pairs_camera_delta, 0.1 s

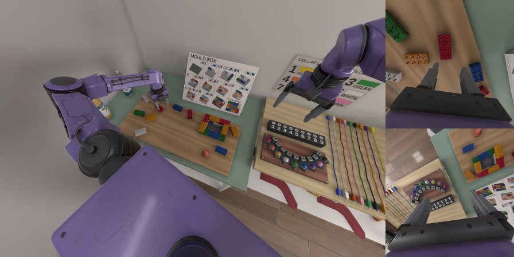R 344 -64 445, 0 51 86, -79 -53 31, 94. L -193 -146 816, 0 52 86, 87 -42 25, 52. Base. Head 38 59. Camera 704, 0 -51 -86

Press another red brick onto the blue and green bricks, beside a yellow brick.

R: position x=+0 y=+0 z=+0 | L: position x=-36 y=-14 z=+22 rotation rx=+0.2 ry=-5.0 rz=-7.9 | base forward=+0 left=+0 turn_left=+0.0
